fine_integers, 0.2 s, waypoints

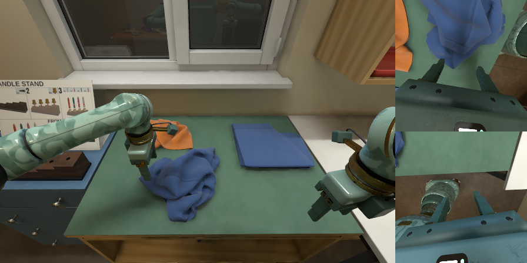R 327 -272 972, 0 0 -100, 19 -98 0, 59. L 504 148 893, -1 -2 -100, -100 1 1, 75. Base. Head 0 41. Camera 172 0 1328, 75 0 -66, 0 -100 0
32732,-27247,97157,31258,2948,56,5853,50391,14805,89253,22024,-22179,122,7539,0,0,0,-4,7219

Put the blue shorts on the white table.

32735,-27234,97157,31255,2949,54,5853,51066,14661,88418,21152,-22136,889,8077,-1,5,0,-30,7241
